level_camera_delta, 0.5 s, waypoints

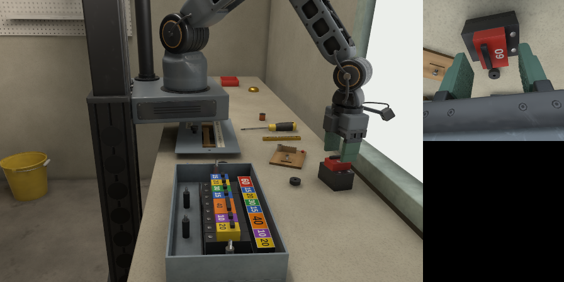R 318 314 741, 0 100 0, 24 0 -97, 58. Base. Camera 404, 0 37 93, 100 -1 0

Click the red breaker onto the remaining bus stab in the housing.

R500530500500500500458 B500500500
